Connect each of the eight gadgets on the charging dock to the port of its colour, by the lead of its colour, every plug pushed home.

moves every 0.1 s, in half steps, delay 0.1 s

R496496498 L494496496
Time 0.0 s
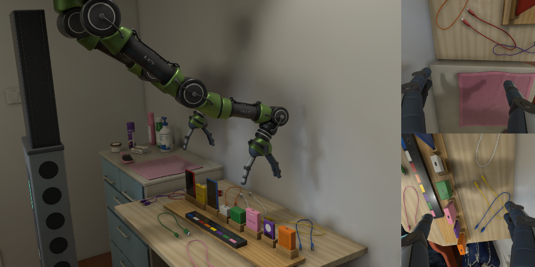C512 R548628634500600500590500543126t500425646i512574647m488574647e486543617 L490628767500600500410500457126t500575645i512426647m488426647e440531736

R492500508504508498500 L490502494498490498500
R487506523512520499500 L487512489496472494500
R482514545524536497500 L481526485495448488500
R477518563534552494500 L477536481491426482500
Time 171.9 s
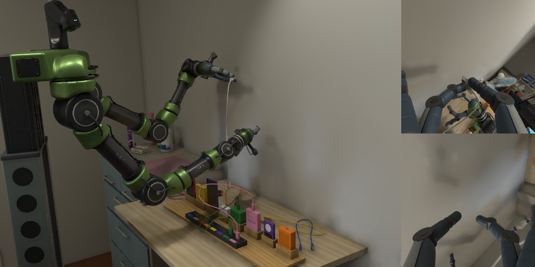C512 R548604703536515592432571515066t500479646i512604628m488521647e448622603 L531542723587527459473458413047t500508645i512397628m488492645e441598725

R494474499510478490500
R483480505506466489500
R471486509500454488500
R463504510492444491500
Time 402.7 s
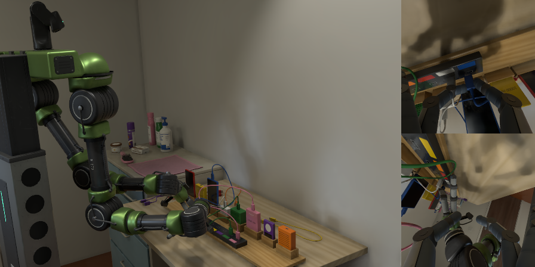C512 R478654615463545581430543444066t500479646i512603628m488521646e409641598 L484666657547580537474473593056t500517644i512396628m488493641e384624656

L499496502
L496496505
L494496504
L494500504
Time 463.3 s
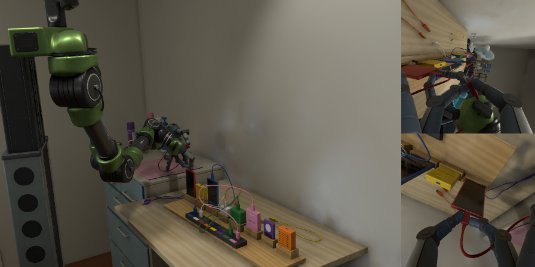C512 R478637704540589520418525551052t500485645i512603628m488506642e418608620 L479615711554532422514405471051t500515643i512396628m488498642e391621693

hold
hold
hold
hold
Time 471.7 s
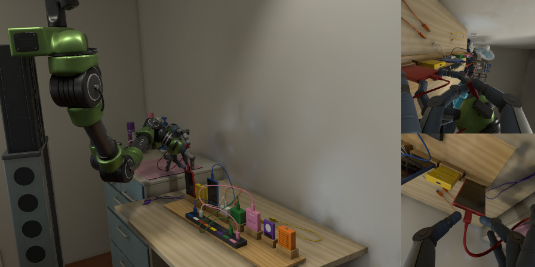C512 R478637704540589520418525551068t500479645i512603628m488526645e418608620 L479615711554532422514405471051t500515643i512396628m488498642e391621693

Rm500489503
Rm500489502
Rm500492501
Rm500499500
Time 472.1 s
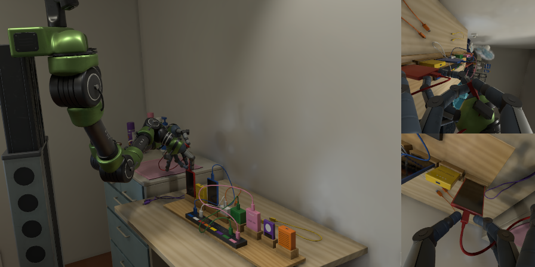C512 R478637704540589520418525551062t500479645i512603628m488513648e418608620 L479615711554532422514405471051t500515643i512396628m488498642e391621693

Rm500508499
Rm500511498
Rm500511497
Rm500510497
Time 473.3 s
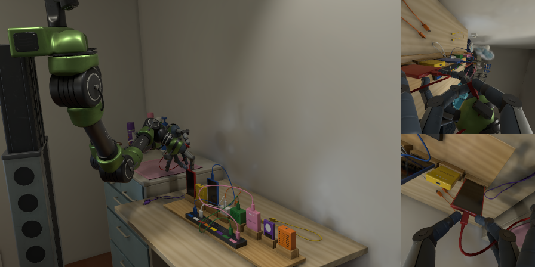C512 R478637704540589520418525551063t500479645i512603628m488516648e418609620 L479615711554532422514405471051t500515643i512396628m488498642e391621693

Rm500500497
Rm500510498
Rm500511497
Rm500507500
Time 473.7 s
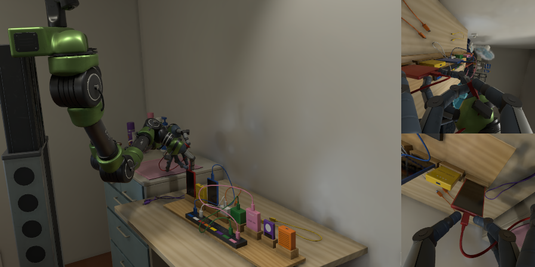C512 R478638704540590520418525551065t500479645i512603628m488520646e418609620 L479615711554532422514405471051t500515643i512396628m488498642e391621693

Rm500502501
Rm500499502
Rm500498502
Rm500498502
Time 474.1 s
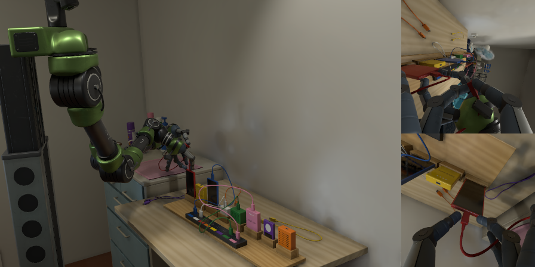C512 R478637704540589520418525551066t500479645i512603628m488521647e418609620 L479615711554532422514405471051t500515643i512396628m488498642e391621693

hold
hold
Rm500499499
Rm500500498
Rm500501497
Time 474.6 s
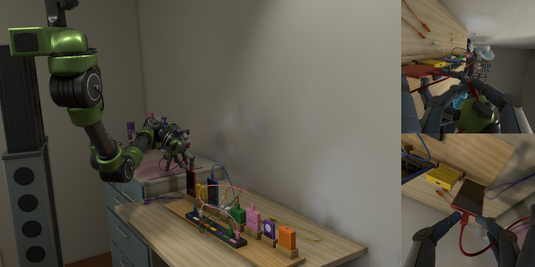C512 R478637704540590520418525551065t500479645i512603628m488520647e418609620 L479615711554532422514405471051t500515643i512396628m488498642e391621693

Rm500503497
Rm500502500
hold
Rm500500502
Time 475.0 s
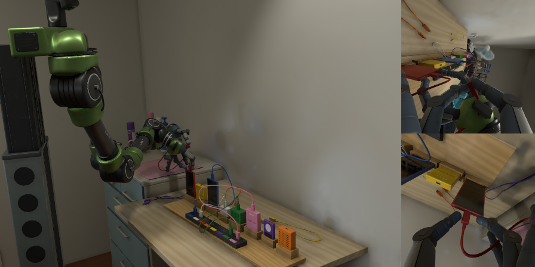C512 R478637704540589520418525551066t500479645i512603628m488522645e418609620 L479615711554532422514405471051t500515643i512396628m488498642e391621693

Rm500499503
Rm500499503
Rm500500503
Rm500501502
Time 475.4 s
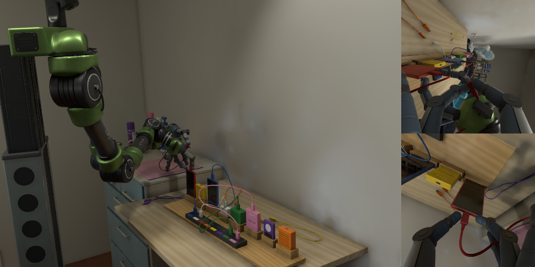C512 R478637704540589520418525551065t500479645i512603628m488520648e418609620 L479615711554532422514405471051t500515643i512396628m488498642e391621693

Rm500502501
Rm500503499
Rm500504497
Rm500507497
Rm500506496
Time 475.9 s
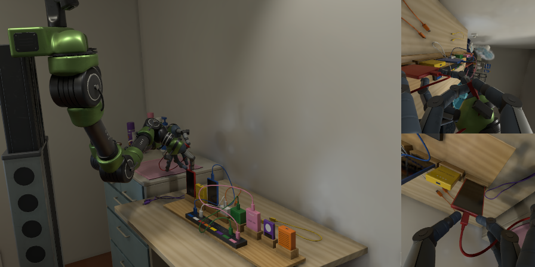C512 R478638704540590520418525551067t500479645i512603628m488523646e418609620 L479615711554532422514405471051t500515643i512396628m488498642e391621693

Rm500501499
Rm500497501
Rm500496503
Rm500495503
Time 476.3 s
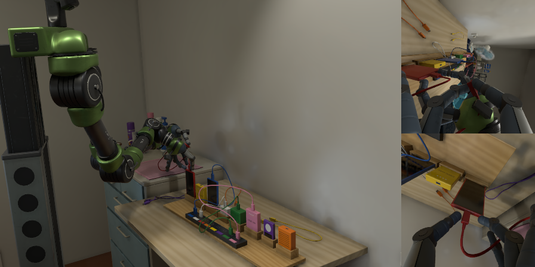C512 R478637704540589520418525551067t500479645i512603628m488523646e418609620 L479615711554532422514405471051t500515643i512396628m488498642e391621693

Rm500493503
Rm500494502
Rm500495501
Rm500498499
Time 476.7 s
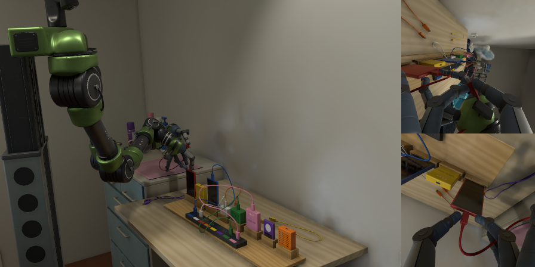C512 R478637704540589520418525551064t500479645i512603628m488518649e418609620 L479615711554532422514405471051t500515643i512396628m488498642e391621693

Rm500502497
Rm500508497
Rm500510497
Rm500505499
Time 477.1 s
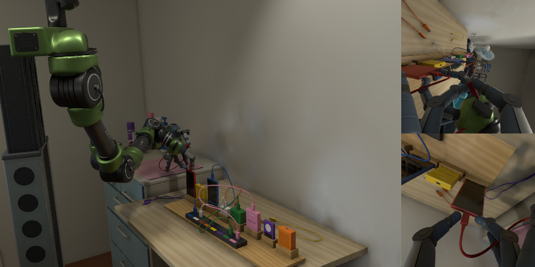C512 R478638704540590520418525551067t500479645i512603628m488523645e418609620 L479615711554532422514405471051t500515643i512396628m488498642e391621693

Rm500499501
hold
Rm500497502
Rm500498501
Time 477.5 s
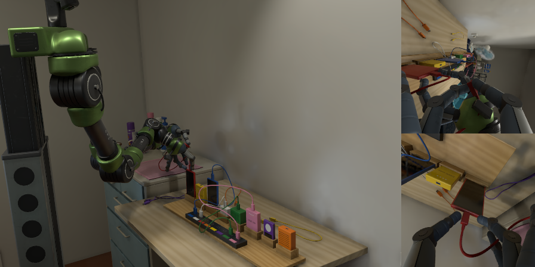C512 R478637704540589520418525551066t500479645i512603628m488522646e418609620 L479615711554532422514405471051t500515643i512396628m488498642e391621693

hold
Rm500498500
Rm500498500
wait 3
Rm500501500
Rm500502499
Rm500503499
Rm500502500
Rm500500501
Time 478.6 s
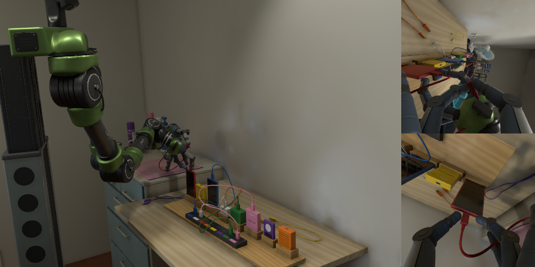C512 R478638704540590520418525551066t500479645i512603628m488522646e418609620 L479615711554532422514405471051t500515643i512396628m488498642e391621693

hold
Rm500499501
Rm500498500
Rm500498500
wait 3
Rm500501500
Rm500502499
Rm500503499
Rm500502500
Rm500500501
R495494497
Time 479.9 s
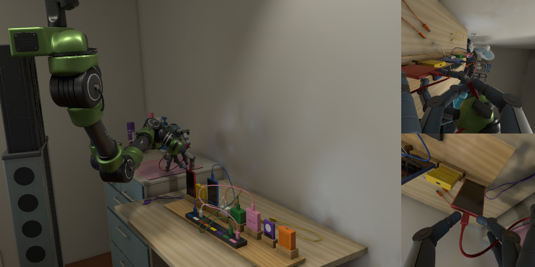C512 R478637704540589520418525551066t500479645i512603628m488522646e418609620 L479615711554532422514405471051t500515643i512396628m488498642e391621693

R486474490m500499501 L498496500502498500500
R472448480m500499500 L499492504
R452416467502498500500 L500478512504496501500
R436394454504498499500 L501464520507492503500
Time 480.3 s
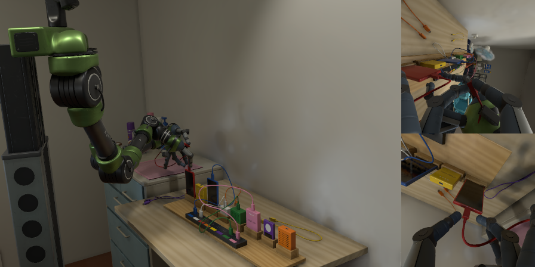C512 R474630701540589521418525551066t500479645i512603628m488521647e416610619 L479614712555533423515406470051t500515643i512396628m488498642e391621694

R428382443506496497500 L502448524513490504500
R428380433506494497500 L501436520515488504500
R434382422505490495500 L499428504521488505500
R446388408503490495500 L497424484525486506500
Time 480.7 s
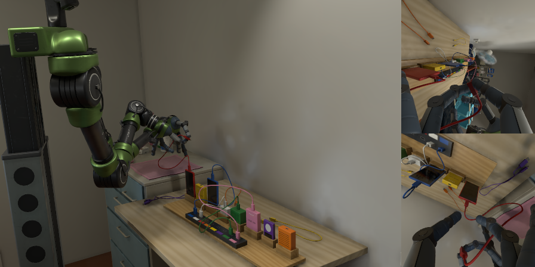C512 R462610691541588526416525549066t500479645i512603628m488521647e412612614 L480604716559541430519409463051t500515643i512396628m488498642e392621696

R468398392497490492500 L495428444530486507500
R490414380490492491500 L490436406530486507500
R516438376484496490500 L483458373525490506500
R536460374478502491500 L476478356519490505500
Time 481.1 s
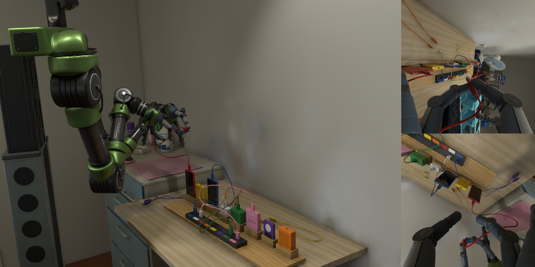C512 R459595672543587525415530543066t500479645i512603628m488521647e410615609 L479594704561555443527418450051t500515643i512396628m488498642e389622690

R550484374473508494500 L467502349513492506500
R554502373471512497500 L459520351506492509500
R553522369469518499500 L450538356498492512500
R547536368472520503500 L443554366490492516500
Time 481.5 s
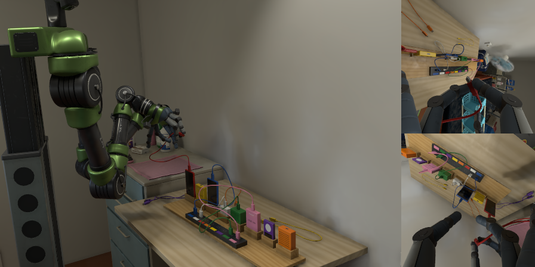C512 R468594651546588509418538542066t500479645i512603628m488521647e413618601 L473597679561561449534422447051t500515643i512396628m488498642e373623675

R533550369477524506500 L439572378481490521500
R518562375483524509500 L438590395474486529500
R500568392495522509500 L439608413464482537500
R486572415508518509500 L444622430452476542500
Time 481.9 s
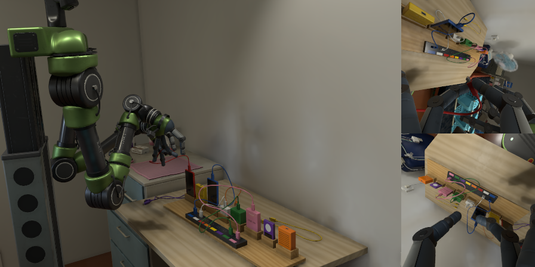C512 R472602631542590494422540548066t500479645i512603628m488521647e412621590 L464608661556563447547422458051t500515643i512396628m488498642e354619667

R470570452523510506500 L453628449439470547500
R456566489536504506500 L462626466429466550500
R445556536549496504500 L479610483419462550500
R441548571558488505500 L495590497414462545500
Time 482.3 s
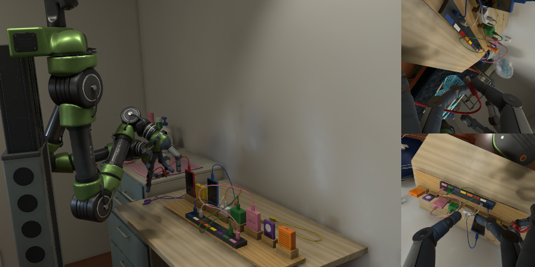C512 R466616625538592509423527558066t500479645i512603628m488521647e404623570 L456632652550553431574433502051t500515643i512396628m488498642e333610664

R445542594558484505500 L511560506421466536500
R451538597552484508500 L518534511433474525500
R469534582537486506500 L518514511456482514500
R484530560523490504500 L513504508475490506500
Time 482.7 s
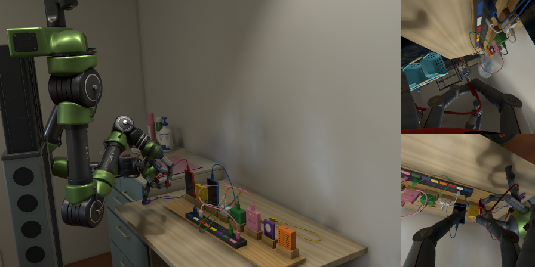C512 R458622641534586539418507556066t500479645i512603628m488521647e401623561 L458639653555531422581456539051t500515643i512396628m488498642e333610664

R495522533
R498510514504498501500
hold
hold
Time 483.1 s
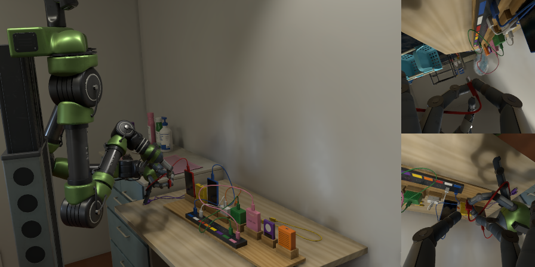C512 R457625646532584544416503555065t500479645i512603628m488521647e401623561 L459639653556528422580459543051t500515643i512396628m488498642e334611664

hold
hold
hold
R500500502 L498500500
hold
hold
R500500500 L500500500
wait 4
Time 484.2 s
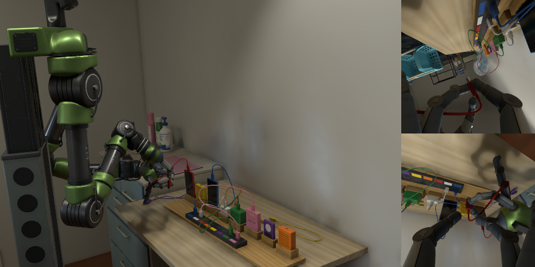C512 R457625646532584544416503555065t500479645i512603628m488521647e401623561 L459639654556528422580459543051t500515643i512396628m488498642e334611664

hold
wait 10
R506488513 L506488513
R514474526 L514476526
R520464537 L520466537
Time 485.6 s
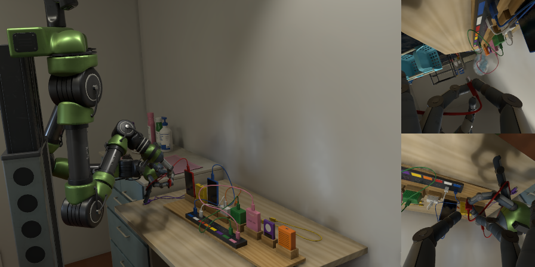C512 R458623648532584544416503555065t500479645i512603628m488521647e402623564 L460638655556528422580459543051t500515643i512396628m488498642e335611663

R521464539 L521464539
R521464539 L515472530
R518466537 L507484517
R513474526
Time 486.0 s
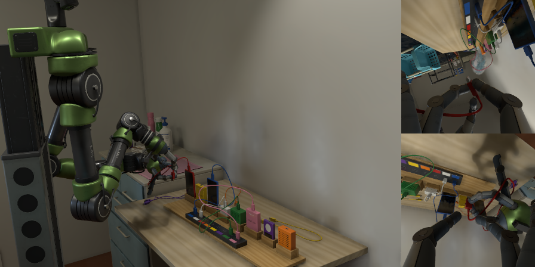C512 R462617655532584544416503555065t500479645i512603628m488521647e406623576 L463633661556528422580459543051t500515643i512396628m488498642e340613660

hold
hold
hold
hold
Li500508506
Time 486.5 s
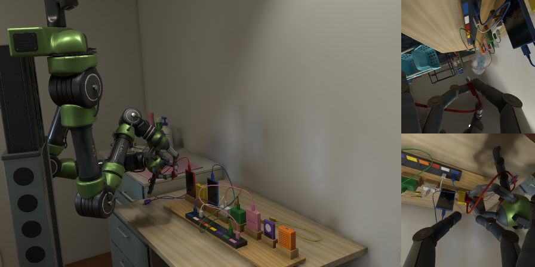C512 R463616657532584544416503555065t500479645i512603628m488521647e407623578 L463633661556528422580459543051t500515643i512396628m488498642e341613660

Li500515512
Li500517512
Li500516509
hold
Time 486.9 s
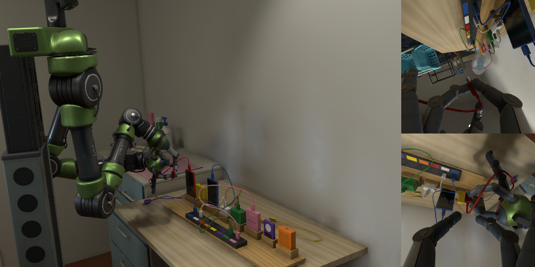C512 R463616657532584544416503555065t500479645i512603628m488521647e407623578 L463633661556528422580459543042t500515643i512414641m488498642e340613660

Li500509504
Li500510503
Li500510503
Li500509502
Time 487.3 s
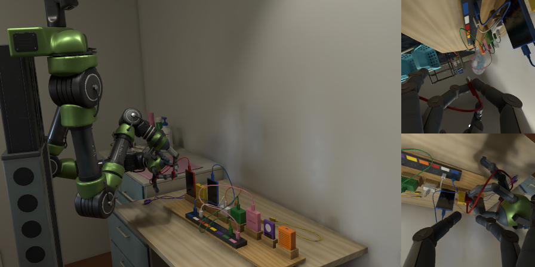C512 R463616657532584544416503555065t500479645i512603628m488521647e407623578 L463633661556528422580459543036t500515643i512426645m488498642e340613660

hold
hold
R500520500495494497500
R500538500490488491500
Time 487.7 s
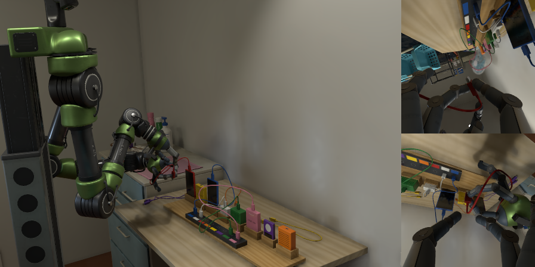C512 R463616657532584544416504554065t500479645i512603628m488521647e407623578 L463633661556528422580459543034t500515643i512431646m488498642e340613660

R500552500486486490500
R500550500488486490500
R503542504
R505534507
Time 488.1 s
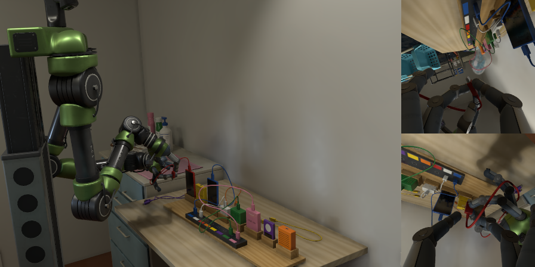C512 R463625657533585540412512547065t500479645i512603628m488521647e405623573 L463633661556528422580459543034t500515643i512431646m488498642e340613660

R505522507500498498500
hold
hold
hold
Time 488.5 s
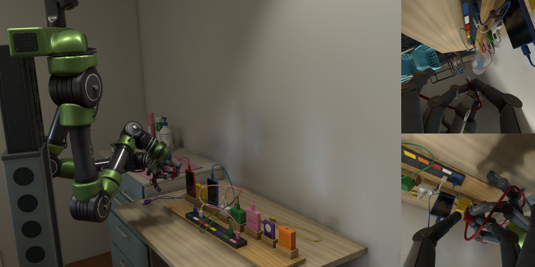C512 R464628658534585540412513546065t500479645i512603628m488521647e405623572 L463633661556528422580459543034t500515643i512431646m488498642e340613660

Rt500507500m500491500
Rm500477491
Rm500477490
Rm500478489
Rt500505499m500479488
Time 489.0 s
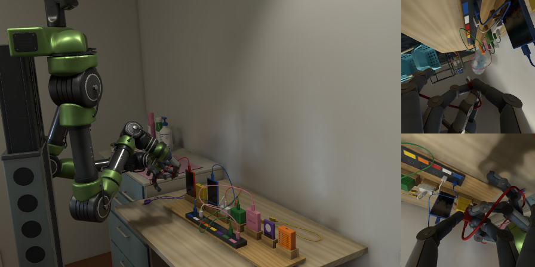C512 R464628658534585540412513546056t500483646i512603628m488509644e405623572 L463633661556528422580459543034t500515643i512431646m488498642e340613660

Rt500508499m500479488
Rt500511497m500479488
Rt500515496 L498500500
Rt500517493
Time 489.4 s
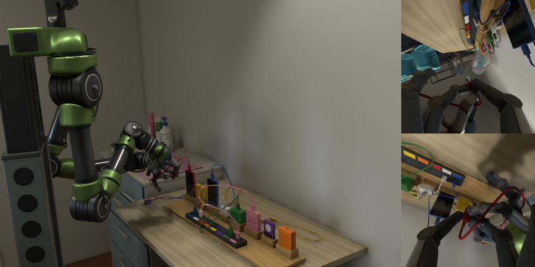C512 R464628658534585540412513546056t500483647i512603628m488508643e405623572 L463633661556528422580459543034t500515643i512431646m488498642e340613660

Rt500519492
L498500500498500500500
hold
hold
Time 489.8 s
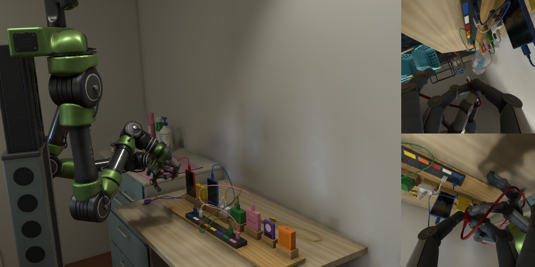C512 R464628658534585540412513546054t500485646i512603628m488509644e405623572 L463633661556528422581459543034t500515643i512431646m488498642e341613660

hold
Lt500511505i500512501m500483503
Lt500517507i500525504
Lt500519506i500525503m500483503
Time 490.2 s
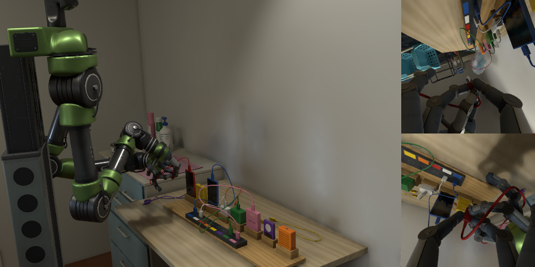C512 R464628658534585540412513546054t500485646i512603628m488509644e405623572 L463633661556528422581459543041t500523647i512442648m488488644e341613660

L500498498t500505502i500521501m500484503
Lt500494498i500514499m500493502
Lt500490497i500510498m500498501
Lt500492497i500506498m500503500
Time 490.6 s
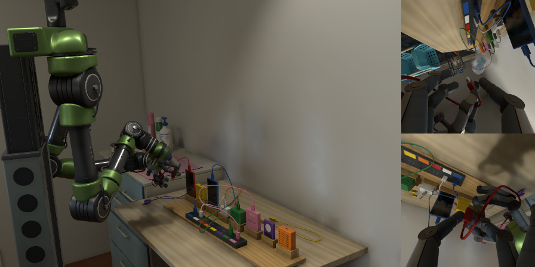C512 R464628658534585540412513546054t500485646i512603628m488509644e405623572 L463633661556528422581459543038t500525647i512464648m488476647e341613660

hold
hold
R501498496 L500502500507500505500
R505498491 L502502500512500508500
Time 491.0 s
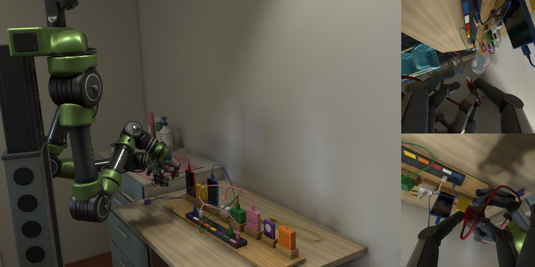C512 R464628658534585540412513546054t500485646i512603628m488509644e405623572 L463633661556528422581459543031t500521646i512467647m488479647e341613660

R510498486 L504504501518500511500
R511500484 L505502503520500513500
R513500482 L505502503523502514500
R513500484 L505502505523504516500
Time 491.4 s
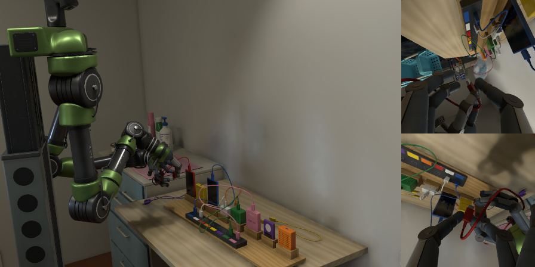C512 R466628655533585540412513546054t500485646i512603628m488509644e404623570 L464634662553541426584461538031t500521646i512467647m488479647e341614662

R510498486 L504502510525510518500
R507498491 L501500516530514519500
L499498520530520519500
L496498525529524517500
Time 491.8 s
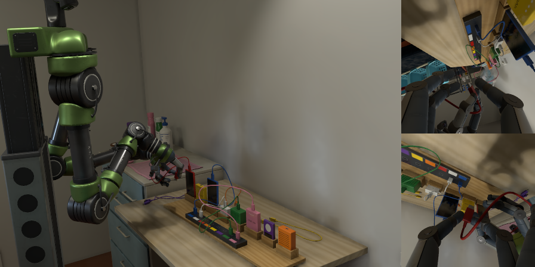C512 R468628654534585540412513546054t500485646i512603628m488509644e404623570 L464634664542558430590465525031t500521646i512467647m488479647e346616664

L495498531527532514500
L490496538526538512500
L487494543522542509500
L483494545515544506500
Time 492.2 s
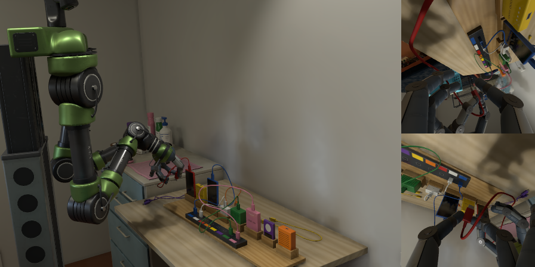C512 R468628654534585540412513546054t500485646i512603628m488509644e404623570 L463634670523571433595470501031t500521646i512467647m488479647e359620668

L481494546507542503500
L478492548502540502500
L474490551498538500500
L474490551498534500500
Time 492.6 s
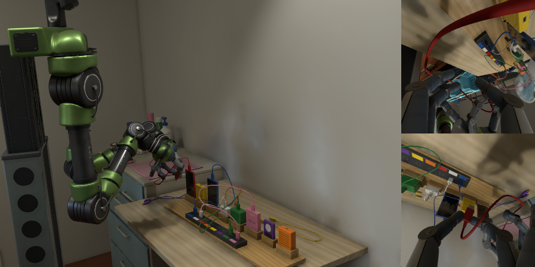C512 R468628654534585540412513546054t500485646i512603628m488509644e404623570 L459633678506573432593471478031t500521646i512467647m488479647e371623673

L480494536498524500500
L489496518
hold
hold
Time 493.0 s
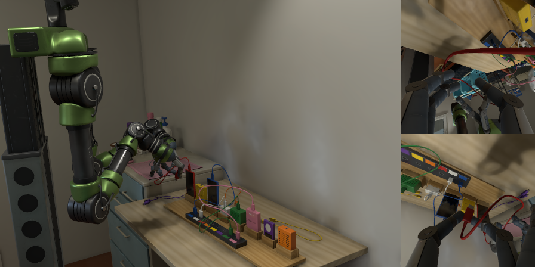C512 R468628654534585540412513546054t500485646i512603628m488509644e404623570 L456633683499572431590471469031t500521646i512467647m488479647e376623676

hold
hold
R508510487497504496500
R518520473495506493500
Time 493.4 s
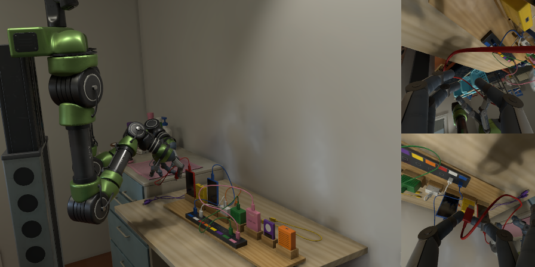C512 R468628653534585540412513546054t500485646i512603628m488509644e403623569 L456633683499572431590471469031t500521646i512467647m488479647e376623676

R528532459494508489500
R532538450494510487500
R537544445494512487500
R542550446491512485500
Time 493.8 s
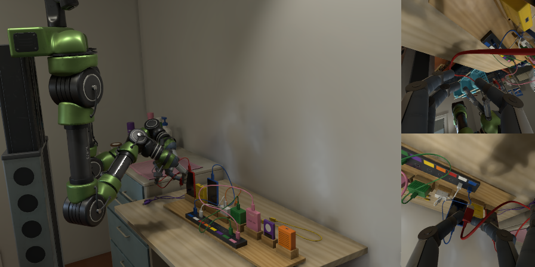C512 R474634646542584535416521550054t500485646i512603628m488509644e401623563 L456633683499572431590471469031t500521646i512467647m488479647e376623676

R550560459491512485500
R555568477494510487500
R557572488494510487500
R556572493494510489500
